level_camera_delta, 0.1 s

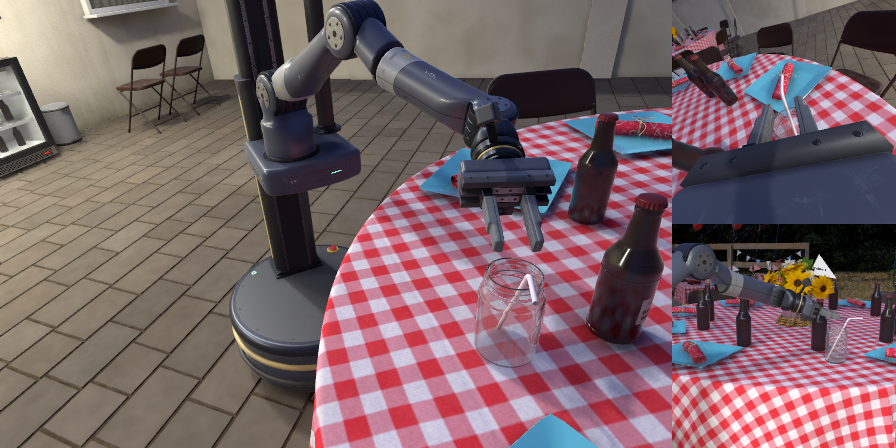R 185 290 423, -12 31 -94, -99 0 13, 32. Camera 472, -5 51 86, 100 10 0

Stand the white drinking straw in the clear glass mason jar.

R504469529500500500500
